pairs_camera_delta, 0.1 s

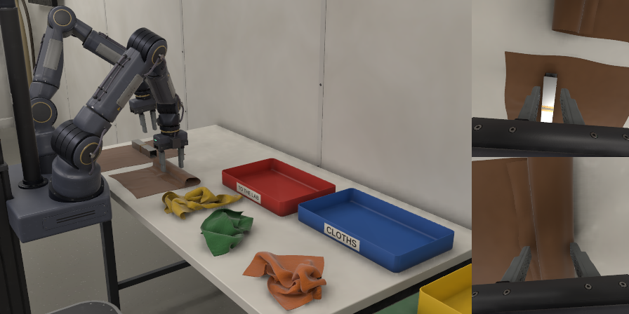R -222 32 1955, 2 94 33, 83 -20 52, 58. L -326 -109 2110, 10 92 38, -83 29 -48, 30. Base. Camera 1504, -2 -94 -33

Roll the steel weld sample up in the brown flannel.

R: position x=+0 y=+2 z=+1 rotation rx=+0.1 ry=+0.0 rz=+0.0 | L: position x=+0 y=+0 z=+0 grip=+1 | base forward=+0 left=+0 turn_left=+0.0
